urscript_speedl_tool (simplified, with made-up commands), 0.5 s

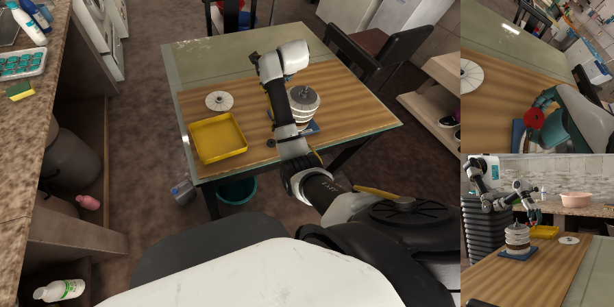R 169 504 583, 0 100 -1, 16 1 99, 33, tips 15 22 124, 24 70 125, 6 70 125, -10 42 56, -22 42 51. Base. Camera 670, 1 86 51, 100 -1 0

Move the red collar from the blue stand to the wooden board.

speedl(in_tool([0.051, -0.130, 0.187, 0.00, -0.01, -0.19]), a=5)
rq_move(207)
set_thumb([0.000, 0.000, 0.000])
set_index([0.000, 0.000, 0.000])
set_middle([0.000, 0.000, 0.000])
set_ring([0.000, 0.000, 0.000])
set_little([0.000, 0.000, 0.000])
set_base([0.000, 0.000, 0.000])
